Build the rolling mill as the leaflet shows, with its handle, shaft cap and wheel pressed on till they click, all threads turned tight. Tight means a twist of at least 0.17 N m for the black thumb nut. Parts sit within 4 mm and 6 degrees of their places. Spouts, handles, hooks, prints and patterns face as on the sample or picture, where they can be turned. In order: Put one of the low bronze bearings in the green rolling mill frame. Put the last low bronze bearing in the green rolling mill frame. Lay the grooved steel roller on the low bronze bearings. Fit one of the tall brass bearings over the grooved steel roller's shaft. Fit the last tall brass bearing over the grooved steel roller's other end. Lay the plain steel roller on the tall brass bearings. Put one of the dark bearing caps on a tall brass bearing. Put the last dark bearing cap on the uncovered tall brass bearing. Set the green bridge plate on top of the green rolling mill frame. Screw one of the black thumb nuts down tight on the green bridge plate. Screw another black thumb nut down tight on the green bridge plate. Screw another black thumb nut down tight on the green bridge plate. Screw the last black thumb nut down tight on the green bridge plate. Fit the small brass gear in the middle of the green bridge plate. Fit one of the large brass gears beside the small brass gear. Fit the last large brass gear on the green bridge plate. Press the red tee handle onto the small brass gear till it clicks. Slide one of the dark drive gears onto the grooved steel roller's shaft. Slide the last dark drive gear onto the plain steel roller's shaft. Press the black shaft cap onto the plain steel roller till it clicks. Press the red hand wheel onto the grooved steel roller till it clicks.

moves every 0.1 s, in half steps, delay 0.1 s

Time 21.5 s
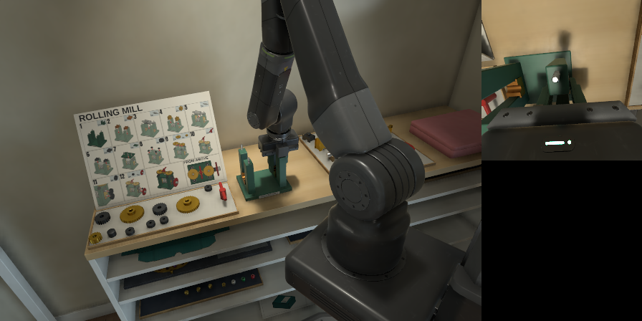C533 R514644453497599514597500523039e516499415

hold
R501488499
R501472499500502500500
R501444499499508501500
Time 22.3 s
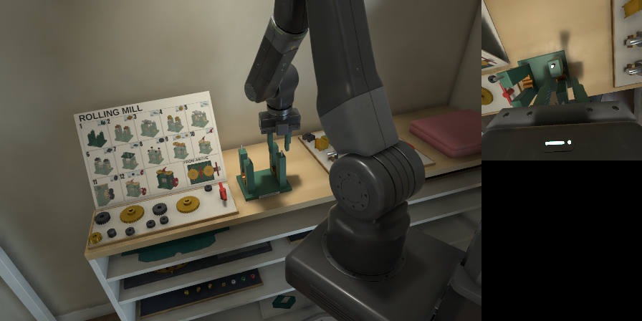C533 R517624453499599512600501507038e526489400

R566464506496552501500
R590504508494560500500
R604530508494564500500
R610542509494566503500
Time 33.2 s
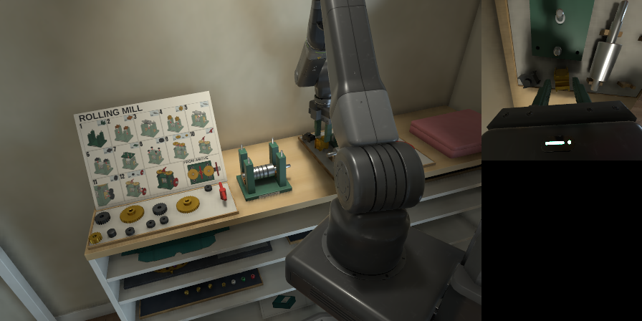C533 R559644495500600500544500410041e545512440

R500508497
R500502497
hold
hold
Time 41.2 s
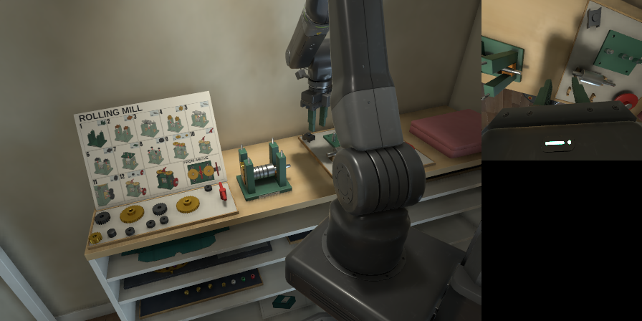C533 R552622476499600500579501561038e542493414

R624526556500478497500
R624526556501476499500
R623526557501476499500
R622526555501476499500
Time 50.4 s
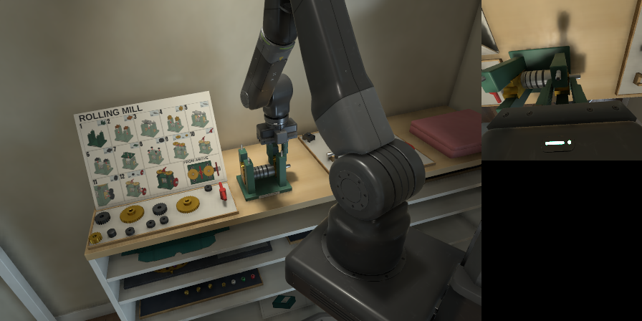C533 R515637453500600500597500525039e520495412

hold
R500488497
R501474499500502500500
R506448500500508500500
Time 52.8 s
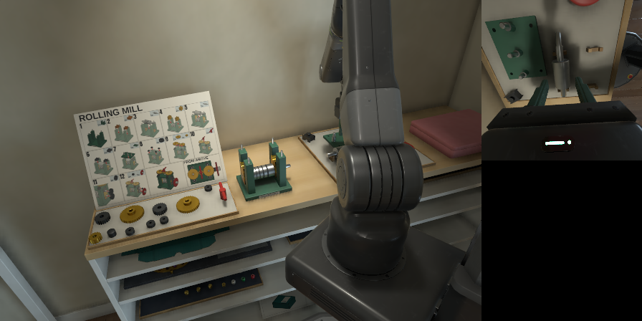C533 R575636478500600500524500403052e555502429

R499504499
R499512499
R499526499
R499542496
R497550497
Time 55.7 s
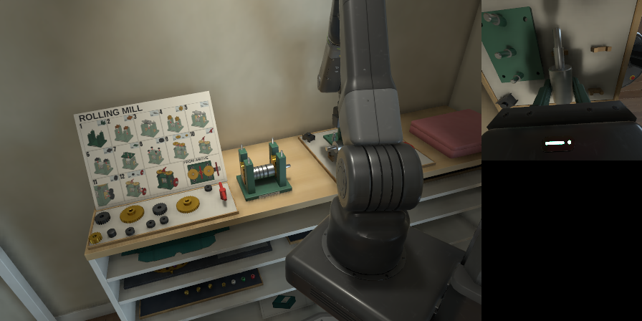C533 R573642478500600500525500403039e554505432

R412434462
R398440456
R392442456
R392442456
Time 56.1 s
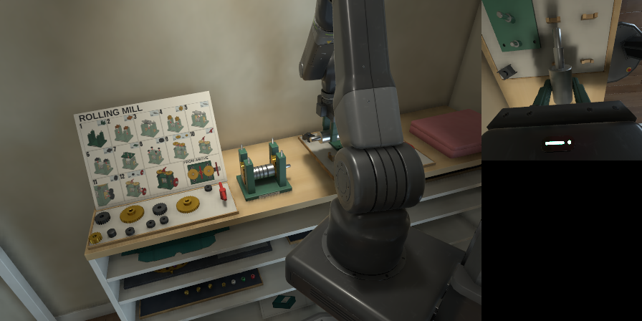C533 R556629471501600500525500403039e544495418

R391442455
R391444455
R389456453
R389470453
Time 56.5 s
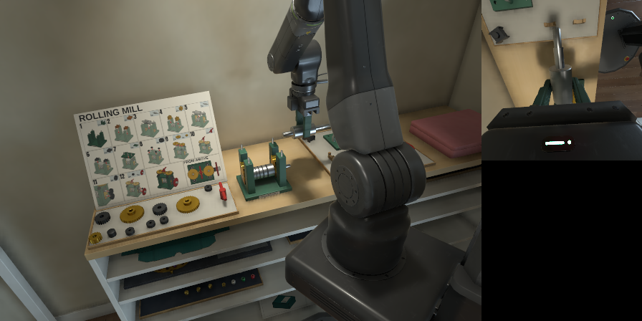C533 R533617462501600500525500403039e535488402

R389490456
R396504458
R420510468
R448506477
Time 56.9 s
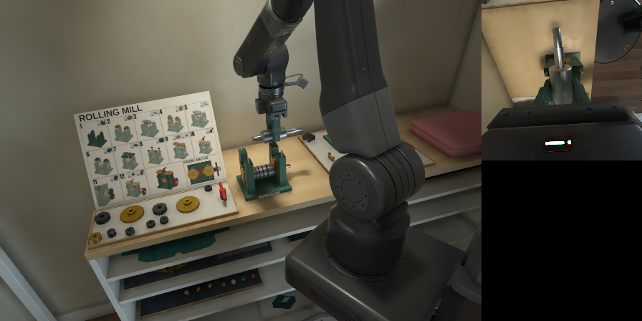C533 R510615452501600500525500403039e528486395

R476502489
hold
hold
R501494499
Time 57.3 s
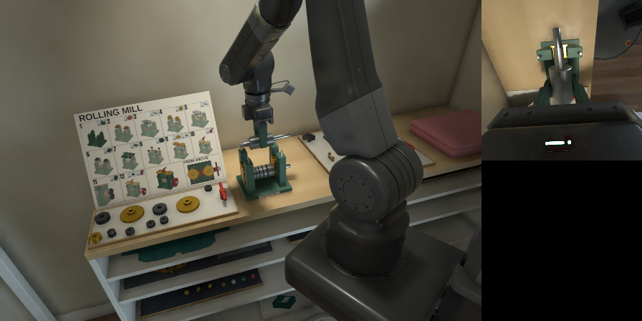C533 R503617450500600500525500403039e524487395

hold
R500502497
R501510499
R501522499501500499500
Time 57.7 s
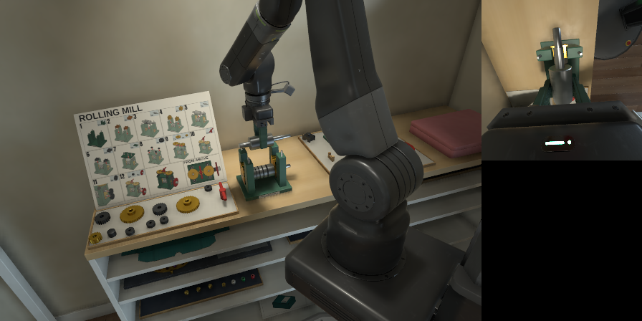C533 R503618450500600500525500403039e524487395

R501534499
R501544499
R500548500
R501542499
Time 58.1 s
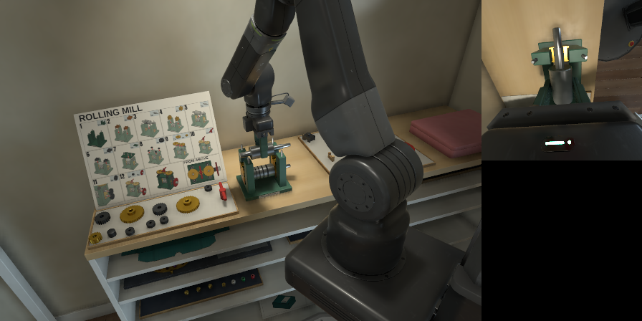C533 R503627450501600500525500403039e520490400

R502532496
R503518497
R501508499
hold
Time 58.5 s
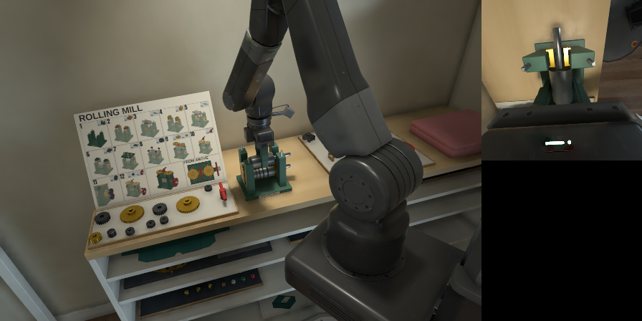C533 R503634450501600500525500403039e515494406

hold
R500500497500500500511
hold
hold
hold
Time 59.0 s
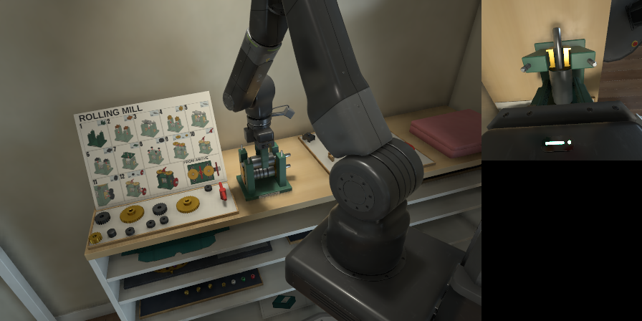C533 R503634450501600500525500403045e515495407

R501496499
R501484499
R501466499
R506440503500496500500
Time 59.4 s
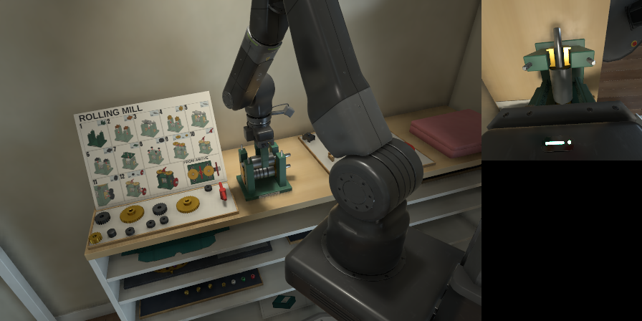C533 R503632450501600500525500403050e515494406

R511422512500488500500
R523428527500472500500
R536450543500458500477
R547480558500446500500
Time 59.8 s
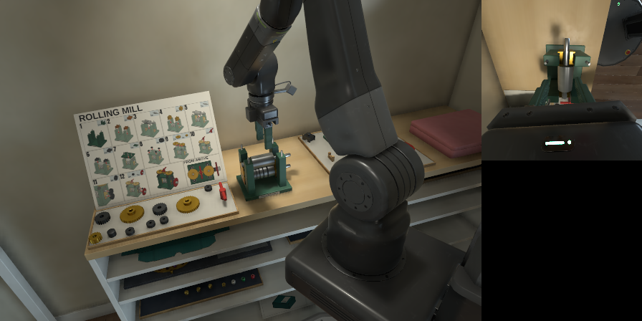C533 R506618454500600501539500408050e523488398

R552502564500438500500
R555520566500436500500
R555526566501436499500
R555530566501434499500
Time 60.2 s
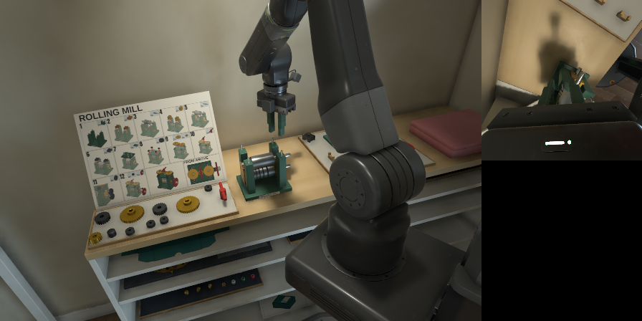C533 R517619468500600500575500434027e527491406

R555530566501434499500
R555530566500436500500
R553528565500436500500
R553528565501436499500
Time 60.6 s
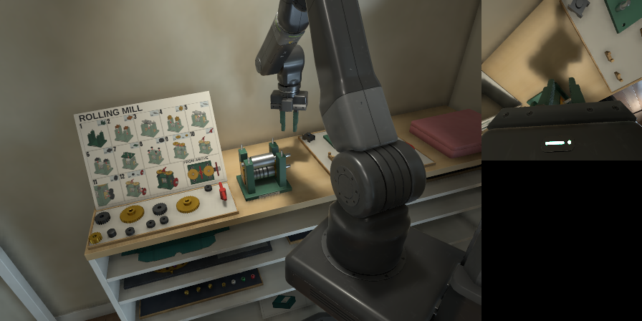C533 R529626483500600500597500476027e531497420

R553528565501434499500
R553530565501434499500
R553530565500436500500
R552528564500438500500
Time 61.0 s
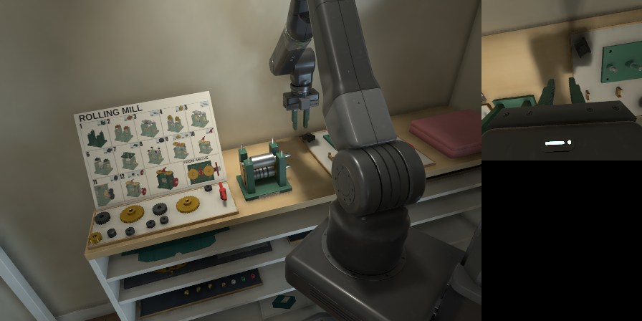C533 R541633498500600500597500524027e535506432

R549524558501442499500
R537518542501456499500
R522510526501472499500
R510504510500486500500
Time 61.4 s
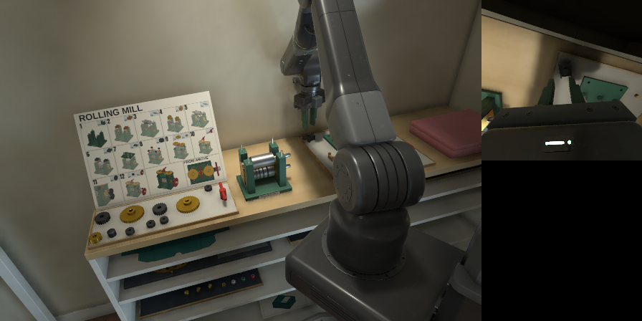C533 R550638509500600500581500558027e540515442

hold
hold
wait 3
R500496497
hold
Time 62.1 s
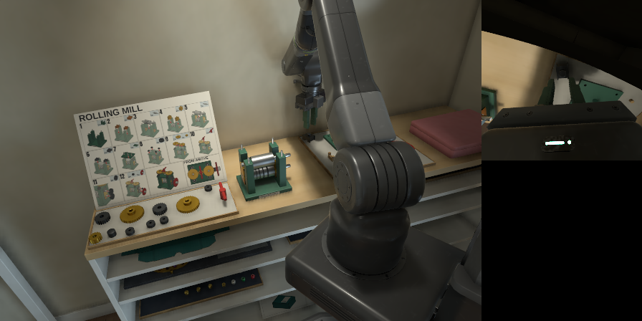C533 R550638510500600499579500561027e541516443

hold
hold
R499510499
R499522501
R498536504503500500500
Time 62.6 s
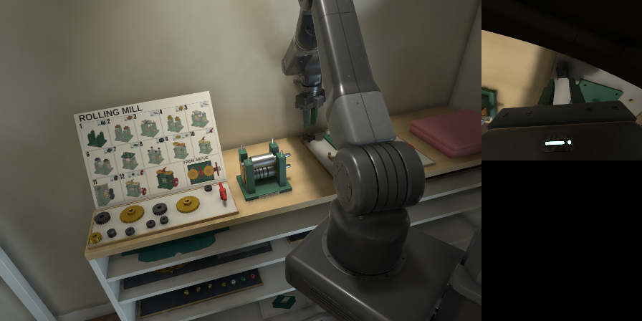C533 R550639510500600500579500561027e541517444

R497542506
R497532503
R500518500
R500506497
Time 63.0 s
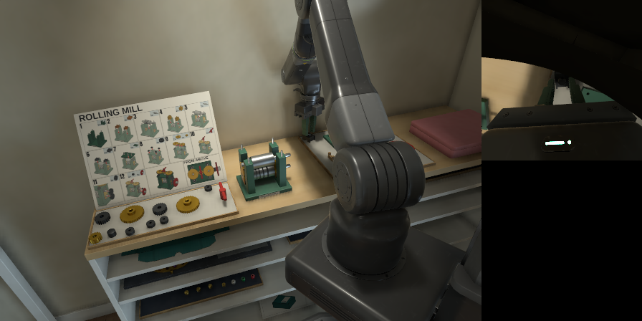C533 R550647511500600500579500561027e540522447

hold
hold
R500498500500500500473
hold
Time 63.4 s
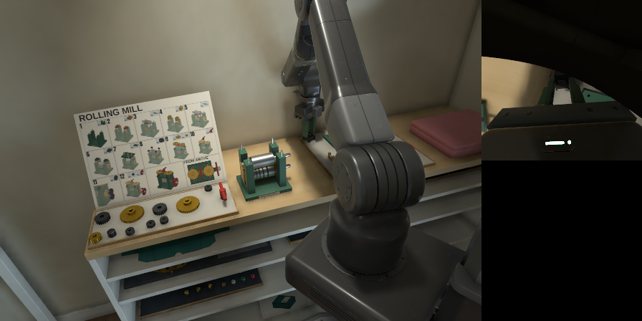C533 R550648511500600501579500561027e540522448

R500498497
hold
hold
hold
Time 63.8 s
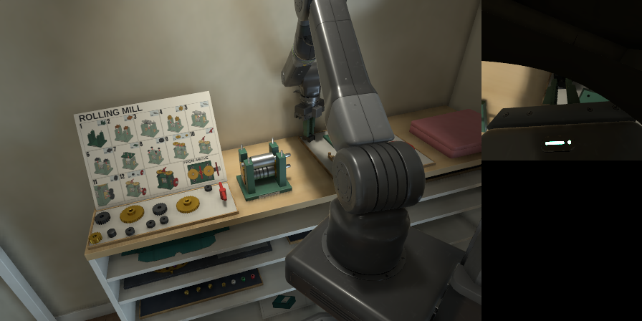C533 R550648511500600501579500561015e540522448

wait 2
R499488496
R495474491500502500500
R479452475500506500500
R463434458500508500500
R444428438500510500500
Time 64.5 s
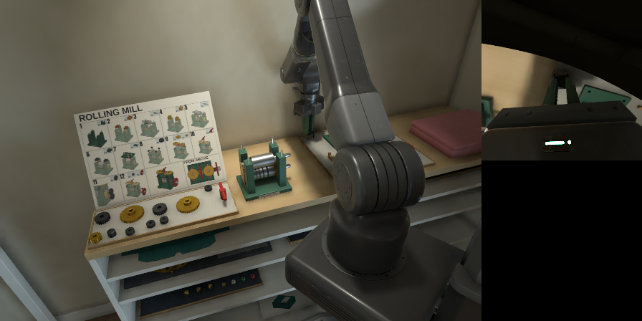C533 R548643509500600500580500560015e539518445

R430428423500514500500
R424430415500516500500
R424428415500514500500
R424430415499514501500
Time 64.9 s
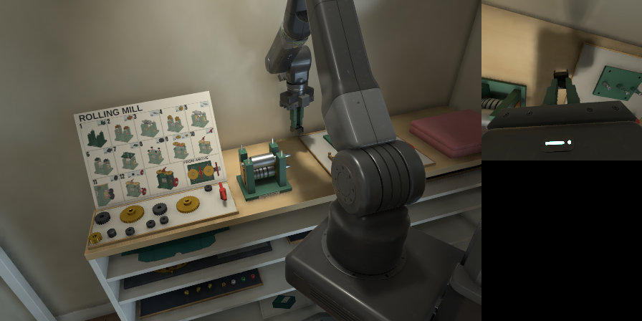C533 R534628494500600501586499551015e533503429

R422430415499516501500
R420436413500516500500
R420448410500516500500
R418470407499516501500
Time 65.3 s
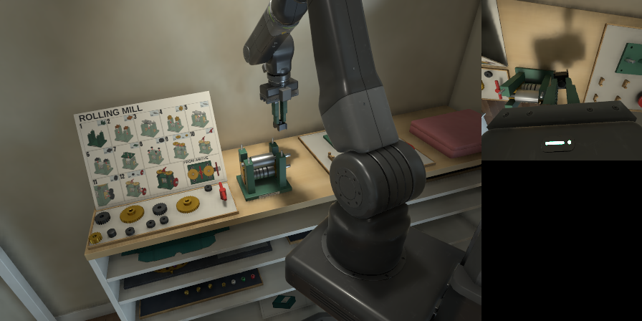C533 R517614476501600501591499542015e529492409

R415492407499516501500
R415508407500516500500
R420512413500514500500
R441512432499510501500
